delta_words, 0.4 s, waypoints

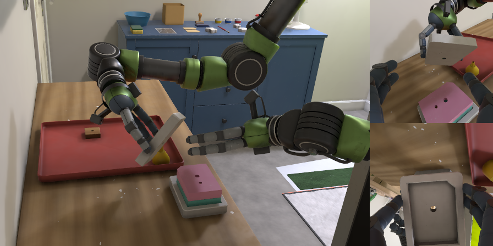R -47 427 773, 61 70 -38, 14 37 92, 92, tips 0 -53 146, 12 56 147, -12 56 147. L 60 387 725, -94 30 15, 25 32 91, 109, tips 0 63 146, 12 -63 146, -12 -62 147. Base. Camera 532, 3 43 90, 100 -6 0

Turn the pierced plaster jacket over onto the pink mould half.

R right 13 up 7 near 39 tipnear 3 cw 3 tipright 12 close 14t500523499i500480500m500481500 L left 22 up 1 away 4 tipnear 2 cw 3 tipleft 7 open 1t500500500i500500500m500500500 B500500500
